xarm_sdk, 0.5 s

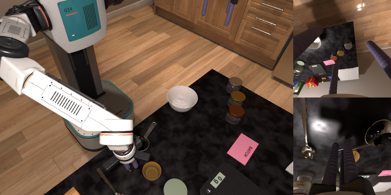R 775 -246 56, 1 13 -99, -85 53 6, 15. L 632 384 341, 0 0 -100, 0 100 0, 116. Camera 1046 -423 759, -49 46 -74, 68 73 0
right.set_servo_cartesian([775.5, -245.9, 55.8, 176.4, 6.6, -122.5])
right.set_gripper_position(112)
left.set_servo_cartesian([631.6, 384.2, 340.6, 180.0, -0.1, 180.0])
left.set_gripper_position(850)

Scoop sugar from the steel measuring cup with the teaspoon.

right.set_servo_cartesian([775.3, -244.7, 56.6, 176.4, 6.6, -122.5])
right.set_gripper_position(70)
left.set_servo_cartesian([631.5, 384.1, 340.6, 180.0, 0.0, 180.0])
